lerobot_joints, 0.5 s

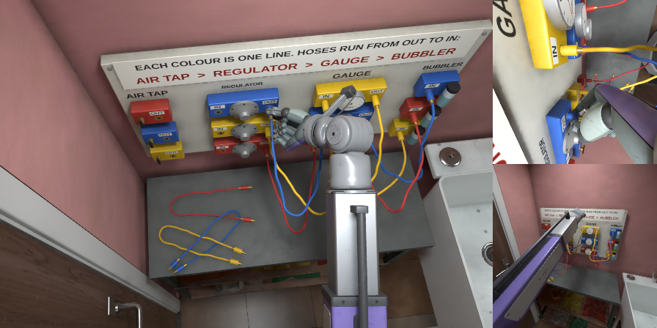R joints 13 110 155 33 -78 126, 787 -40 447, 76 63 -14, -4 -17 -98, 0, tips 10 47 118, 15 69 123, 7 33 70, -8 29 64, -17 31 56. Torso joints 687. Base. Camera 327 128 1277, 38 -9 -92, -24 -97 0
{"j1.pos": 13.3, "j2.pos": 109.9, "j3.pos": 154.6, "j4.pos": 32.5, "j5.pos": -77.9, "j6.pos": 126.3, "grip.pos": 0, "thumb_x.pos": 10.4, "thumb_y.pos": 46.7, "thumb_z.pos": 118.3, "index_x.pos": 14.7, "index_y.pos": 69.2, "index_z.pos": 123.0, "middle_x.pos": 6.8, "middle_y.pos": 33.0, "middle_z.pos": 70.4, "ring_x.pos": -7.9, "ring_y.pos": 28.9, "ring_z.pos": 64.0, "little_x.pos": -17.2, "little_y.pos": 31.4, "little_z.pos": 56.4, "t1.pos": 686.6, "forward.pos": 0.0, "left.pos": 0.0, "turn_left.pos": 0.0}

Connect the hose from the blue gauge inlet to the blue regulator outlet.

{"j1.pos": 13.3, "j2.pos": 110.0, "j3.pos": 145.5, "j4.pos": 32.7, "j5.pos": -77.1, "j6.pos": 126.0, "grip.pos": 0, "thumb_x.pos": 20.0, "thumb_y.pos": 72.6, "thumb_z.pos": 101.3, "index_x.pos": 23.5, "index_y.pos": 24.5, "index_z.pos": 104.2, "middle_x.pos": 6.7, "middle_y.pos": 32.5, "middle_z.pos": 70.3, "ring_x.pos": -8.1, "ring_y.pos": 28.6, "ring_z.pos": 63.5, "little_x.pos": -16.5, "little_y.pos": 31.1, "little_z.pos": 57.8, "t1.pos": 686.7, "forward.pos": 0.3, "left.pos": -0.1, "turn_left.pos": 0.0}
